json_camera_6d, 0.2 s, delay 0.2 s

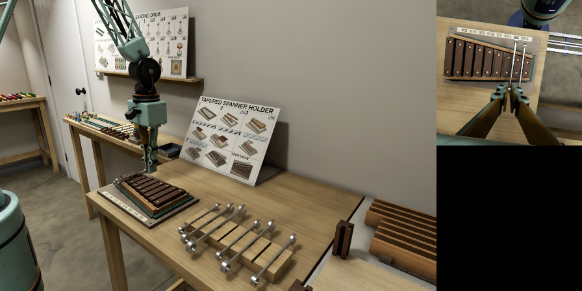R -248 76 996, -1 95 30, -75 -21 63, 5. Base. Camera 481, -1 -94 -34
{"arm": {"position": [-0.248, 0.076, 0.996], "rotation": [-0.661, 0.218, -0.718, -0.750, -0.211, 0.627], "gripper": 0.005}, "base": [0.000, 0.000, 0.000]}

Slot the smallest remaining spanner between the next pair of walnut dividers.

{"arm": {"position": [-0.248, 0.085, 0.999], "rotation": [-0.661, 0.237, -0.712, -0.750, -0.213, 0.626], "gripper": 0.000}, "base": [0.000, 0.000, 0.000]}
